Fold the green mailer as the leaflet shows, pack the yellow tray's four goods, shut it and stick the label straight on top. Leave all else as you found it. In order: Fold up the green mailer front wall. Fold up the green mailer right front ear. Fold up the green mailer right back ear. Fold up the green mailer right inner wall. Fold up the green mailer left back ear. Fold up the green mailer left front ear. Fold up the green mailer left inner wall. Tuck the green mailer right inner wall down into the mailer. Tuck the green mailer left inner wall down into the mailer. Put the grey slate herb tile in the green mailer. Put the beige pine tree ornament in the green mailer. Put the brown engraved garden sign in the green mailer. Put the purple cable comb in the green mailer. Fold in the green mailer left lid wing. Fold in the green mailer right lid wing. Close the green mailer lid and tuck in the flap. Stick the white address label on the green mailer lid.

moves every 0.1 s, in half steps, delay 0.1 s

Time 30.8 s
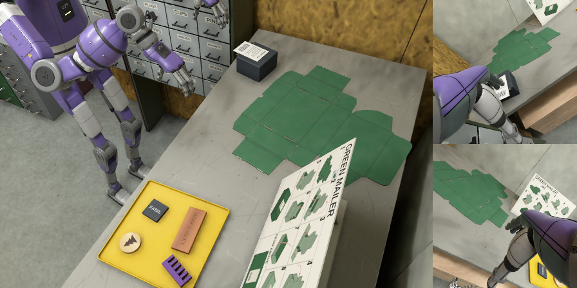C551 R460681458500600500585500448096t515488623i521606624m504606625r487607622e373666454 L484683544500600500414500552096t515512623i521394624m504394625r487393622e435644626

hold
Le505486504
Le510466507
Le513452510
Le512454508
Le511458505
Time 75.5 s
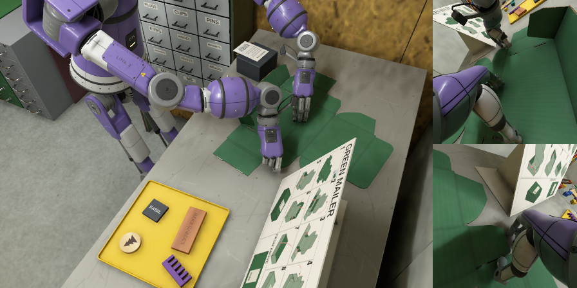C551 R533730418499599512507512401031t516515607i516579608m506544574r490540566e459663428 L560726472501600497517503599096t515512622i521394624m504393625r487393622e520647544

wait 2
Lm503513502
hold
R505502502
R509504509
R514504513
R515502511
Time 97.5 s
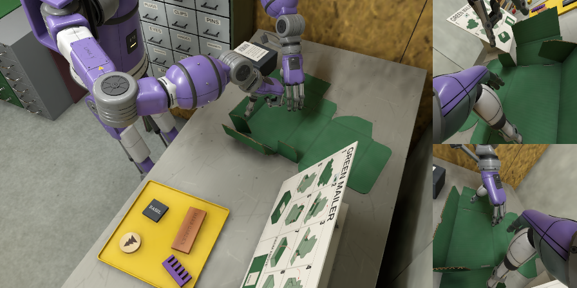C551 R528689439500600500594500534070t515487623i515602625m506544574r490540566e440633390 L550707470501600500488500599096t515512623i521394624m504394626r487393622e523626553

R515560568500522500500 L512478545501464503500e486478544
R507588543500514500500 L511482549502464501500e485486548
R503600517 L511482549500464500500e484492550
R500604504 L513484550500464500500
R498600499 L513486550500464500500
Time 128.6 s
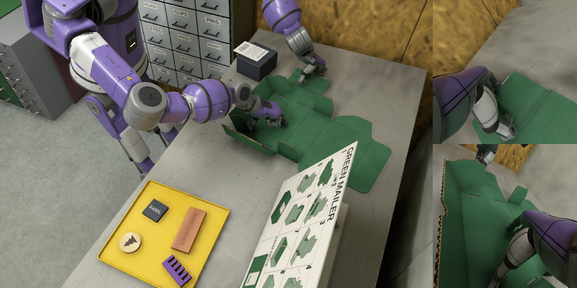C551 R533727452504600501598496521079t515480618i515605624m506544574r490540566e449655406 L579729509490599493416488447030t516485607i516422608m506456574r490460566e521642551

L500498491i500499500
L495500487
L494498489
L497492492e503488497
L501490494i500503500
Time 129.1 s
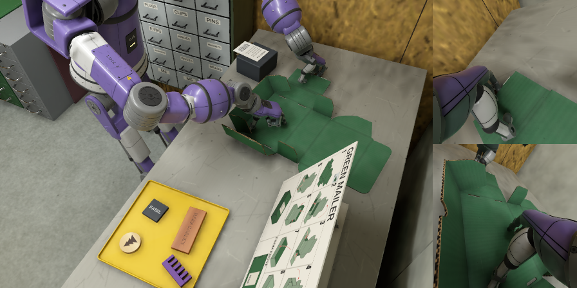C551 R533727452504600501598496521079t515480618i515604624m506544574r490540566e449655406 L578728509490599493416488447032t516485607i515419608m506456574r490460566e521642551

L501490494
L501496494i501504499
Li501505499
Ri502487503
Li501505499
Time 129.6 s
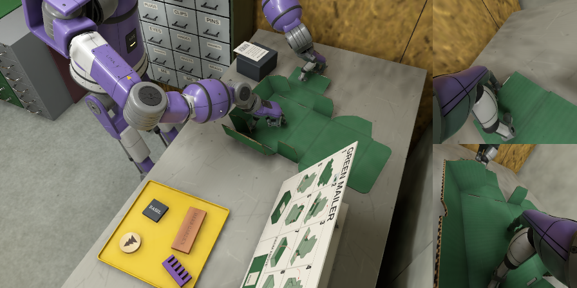C551 R533727452504600501598496521079t515480618i515605624m506544574r490540566e449655406 L578726508490599493416488447031t516485607i516420608m506456574r490460566e521640551

hold
hold
Li500501500
Ri502487504
hold
Li500500501
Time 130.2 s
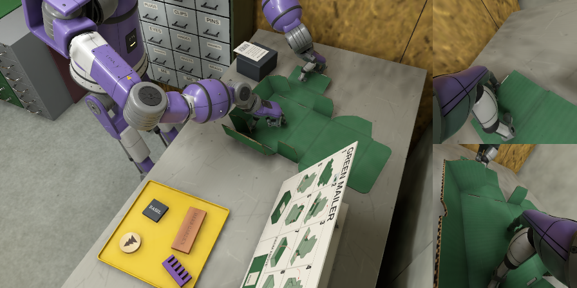C551 R533727452504600501598496521079t515480618i515605624m506544574r490540566e449655406 L578726508490599493416488447030t516485607i516423607m506456574r490460566e521640551

Ri502487503 Lm500501500
hold
Li500499500
hold
Lm500499500
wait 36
L500492496
L495480491
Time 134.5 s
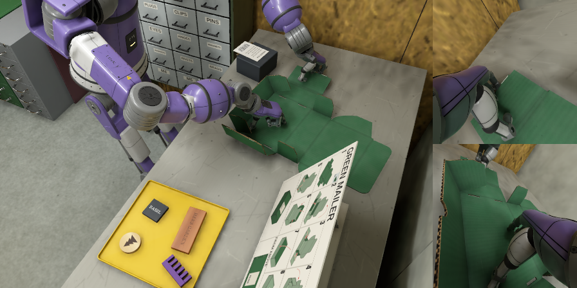C551 R533727452504600501598496521079t515480618i515604624m506544574r490540566e449655406 L578726508490599493416488447030t516485607i516422608m506456574r490460566e521640551

L492472488
L491470485
Ri501487503 L489472480i500501499
L485472475m500501500
L483476470
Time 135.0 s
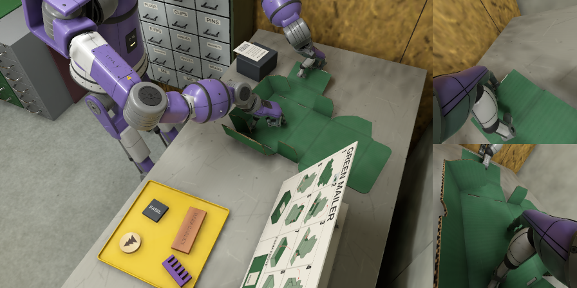C551 R533727452504600501598496521079t515480618i515604624m506544574r490540566e449655406 L575719505490599493416488447031t516485607i516420608m506456575r490460566e522636553

L483480470
L488490477i500503499
Li500504499
hold
Ri502487503 Li501505499
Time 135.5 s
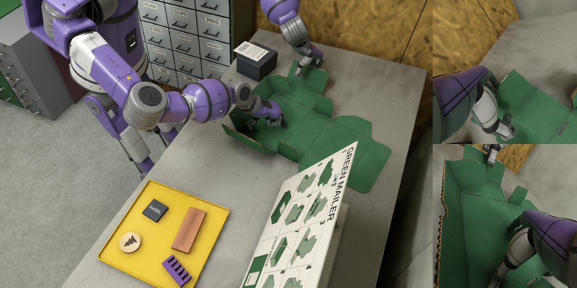C551 R533727453504600501598496521079t515480618i515604624m506544574r490540566e449655406 L572714500490599493416488447031t516485607i515419608m506457574r490460566e522635552

Li501506499m500499500
hold
Li501506498
L500504496t499503503i500503503
Lm500499502
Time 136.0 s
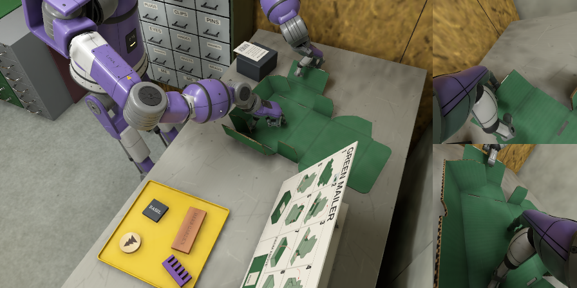C551 R533727452504600501598496521079t515480618i515605624m506544574r490540566e449655406 L572714500490599493416488447031t516485607i516421608m506457573r490460566e522635552

L499504497t499504505i499500506
Lt500503505i500499507
L501502498t500503506i500497508
L501500498t501504506i501496508m500501500
L501500498t500502504i501497506
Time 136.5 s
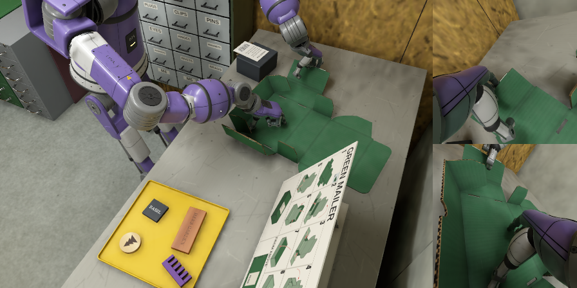C551 R533727452504600501598496521079t515480618i515605624m506544574r490540566e449655406 L571713500490599493416488447040t515491615i515415619m506456575r490460566e522634552

L500500500t500504506i501496506m500501499
L495492496502504501500
L485468484502514501500t500501503
L473448472500524500500t500501501i500504501e502468514
L465440462500528500500t500501501i500505501e503462512
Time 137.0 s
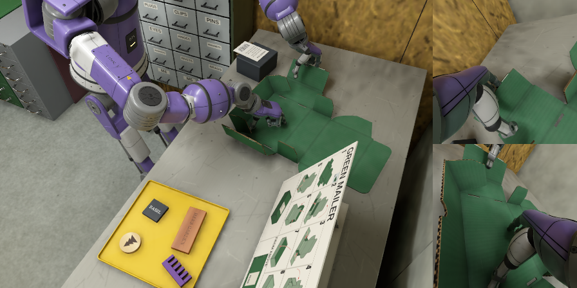C551 R533727452504600501598495521079t515480618i515604624m506544574r490540566e449655406 L569708498490599494413489453047t515495623i516408626m506457574r490460566e522633553

L457444454501528503500i500504500
L451452444501528503500i500504499
L446462436499528502500
L444478430500528500500i500503499
L444494430500526500500i500502499e505494460
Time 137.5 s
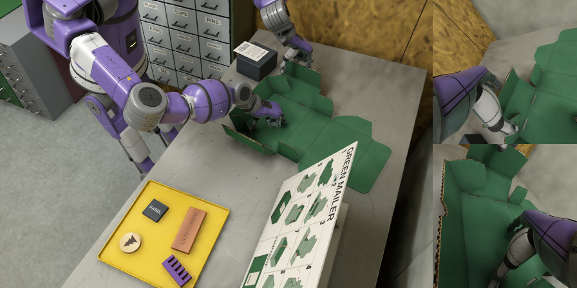C551 R533727452504600501598496521079t515480618i515604624m506544574r490540566e449655406 L555695485489599497403489476046t515496624i515411625m506457574r490460566e523626553

L441508427499524502500e506498452
L451514438499520502500i500502499
L474514466i500501499
L503500499
L532488536
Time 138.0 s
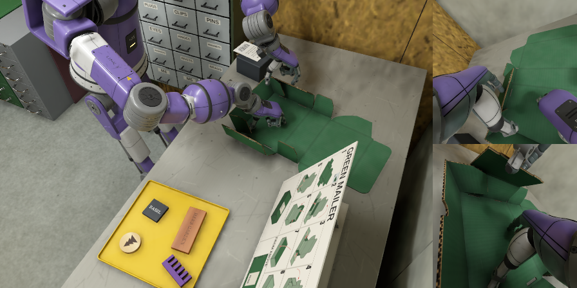C551 R533727452504600501598496521079t515480618i515605624m506544574r490540566e449655406 L543696471489599499401489492046t515496624i515412623m506457574r490460566e524626543

L551480561
L558486570i500500501
L560496571i500499501e487490562
L558506570e487492553
L551498563i500499500
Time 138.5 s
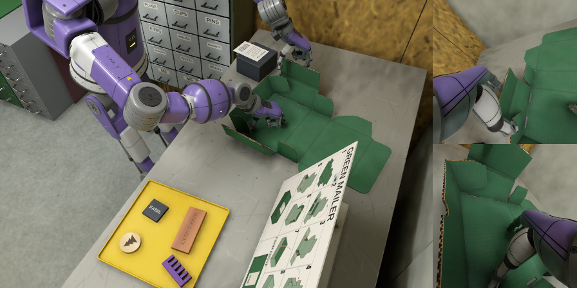C551 R533727452504600501598496521079t515480618i515605624m506544574r490540566e449655406 L556693488488599499401488492046t515496624i515411624m506457574r490460566e522624557

L537466543502500501500
L521448521
L510464507
hold
hold
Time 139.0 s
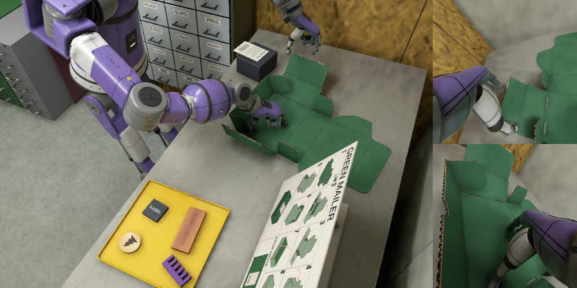C551 R533727452504600501598496521079t515480618i515605624m506544574r490540566e449655406 L562685496488599499401488492047t515496624i515411624m506457574r490460566e520621565

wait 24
Li500499500
Lt500504501i500495501
Lt500510501i500489501
Lt500514500i500487500
Lt500511499i500490499
hold
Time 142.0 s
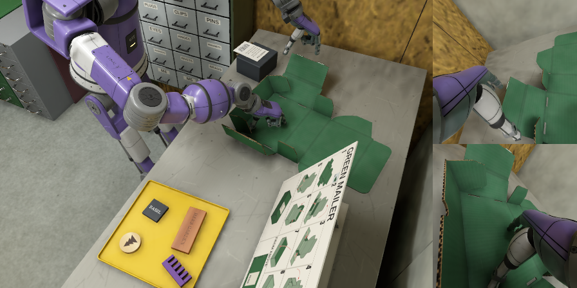C551 R533727452504600501598496521079t515480618i515605624m506544574r490540566e449655406 L562685496488599499401488492066t515509624i515397624m506457574r490460566e520621565

Lt500502499
hold
hold
L507506490502516496500t500500501i500499500
L510508483503532493500t500498501i500501500
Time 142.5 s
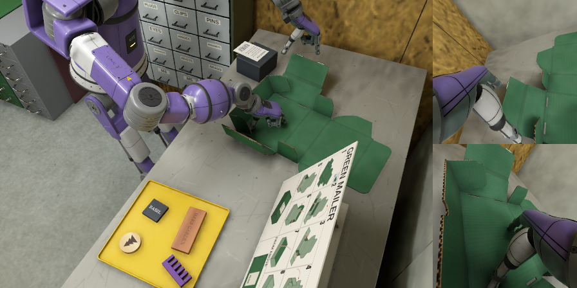C551 R533727452504600501598496521079t515480618i515605624m506544574r490540566e449655406 L562685496489599499401489493070t515512623i515396624m506457574r490460566e520621565

L512510479504538491500
L510508478503536493500t500497501i500502501
L509508480503536493500e500498500
L509510480504538491500t500497501i500502501e499496502
L511510481504538491500
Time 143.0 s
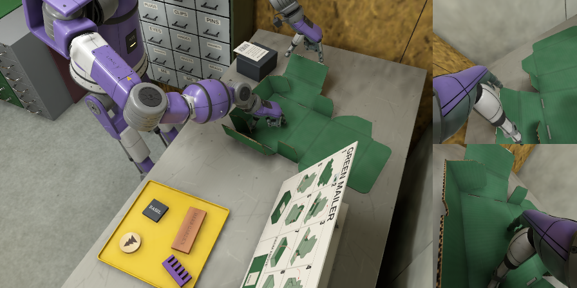C551 R533727452504600501598496521079t515480618i515605624m506544574r490540566e449655406 L564687491497600506404496526066t515509624i515398625m506457574r490460566e520621565

L511510481504536491500i500503500
L509508480504536491500t500497501i500504501
L510508478504538491500t500488502i500511502m500500498r500500498
L511510481503538493500t500498500i500501500m500499500r500500501
L511510481503536493500t500497501i500505501m500500499r500500499
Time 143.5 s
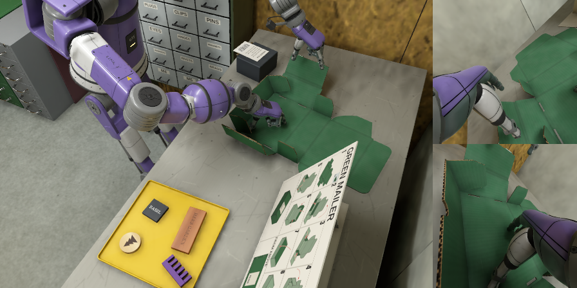C551 R533727452504600501598496521079t515480618i515605624m506544574r490540566e449655406 L567689486508599509418502558053t515500626i515407627m506457573r490460565e520622565

L510510483502536492500t500506498i500496498m500500501r500500501
L509510480502536490500t500501499i500500499e502496496
L508510482504536491500
L511508481504536491500t500498500i500501500
L511508481503538493500t500497500i500501500
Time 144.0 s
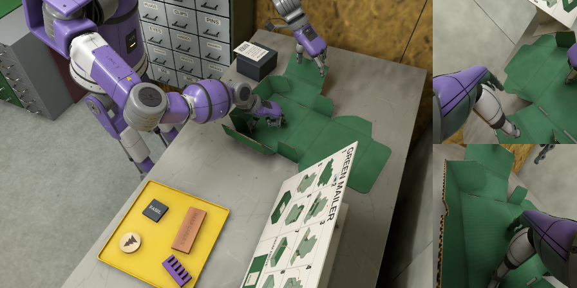C551 R533727452504600501598496521079t515480618i515605624m506544574r490540566e449655406 L569690481519598508442505581056t515503625i515406626m506457574r490460566e520622564

L509508480503538493500t500494501i500507501m500500499r500500499
L511508481504536491500t500501500i500501500m500500501r500500501
L510510483504536491500t500499499i500502499m500500501r500500501
L510510483504538491500i500500499
L511510481504538491500i500502500
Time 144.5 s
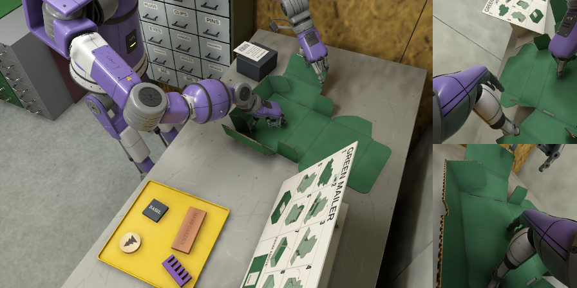C551 R533727452504600501598496521079t515480618i515605624m506544574r490540566e449655406 L571692476529596503473505596051t515499625i515410625m506457575r490460567e521622561

L511510481503538493500t500498500i500504500m500500499r500500499
Ri501487503 L511510481503536493500t500491500i501510500m500500497r500500498
L510510483504536491500t500497500i500501500m500500499r500500499
L510510483504538491500t500496500i500503500
L510510483506538492500t500499500i500498500m500500502r500500501
